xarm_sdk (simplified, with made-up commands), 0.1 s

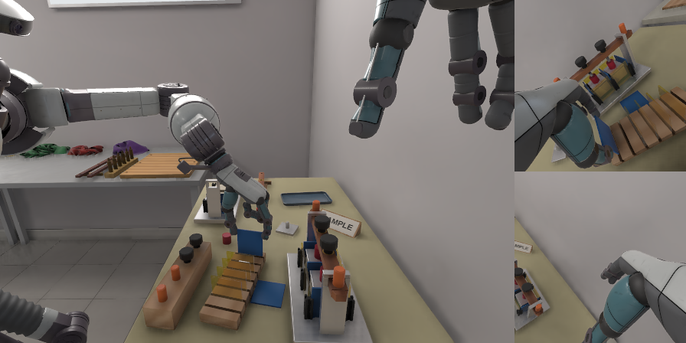R 680 -611 430, 0 0 -100, 100 0 0, 119, tips 21 -14 152, 30 130 154, 6 130 155. L 643 -213 98, 0 0 -100, -79 61 0, 37, tips 22 -21 153, 22 -102 155, 9 -54 83. Base. Camera 446 -784 461, 35 88 -32, 93 -37 -2
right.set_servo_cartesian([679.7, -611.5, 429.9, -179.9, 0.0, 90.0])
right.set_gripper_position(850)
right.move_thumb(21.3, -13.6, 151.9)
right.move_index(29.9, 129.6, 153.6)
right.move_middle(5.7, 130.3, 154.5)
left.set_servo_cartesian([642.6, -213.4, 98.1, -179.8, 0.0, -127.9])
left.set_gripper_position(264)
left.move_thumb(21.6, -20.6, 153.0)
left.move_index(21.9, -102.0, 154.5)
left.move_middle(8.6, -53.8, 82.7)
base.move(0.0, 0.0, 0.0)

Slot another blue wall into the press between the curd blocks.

right.set_servo_cartesian([679.5, -611.5, 430.1, -179.9, 0.0, 90.0])
right.move_thumb(21.2, -13.5, 151.9)
right.move_index(30.0, 129.5, 153.6)
right.move_middle(5.7, 130.2, 154.5)
left.set_servo_cartesian([643.3, -203.3, 134.1, -179.8, 0.0, -127.4])
left.set_gripper_position(157)
left.move_thumb(22.6, -39.6, 150.1)
left.move_index(24.0, -83.5, 152.7)
left.move_middle(8.6, -54.8, 79.8)
base.move(-0.1, 0.2, 0.0)
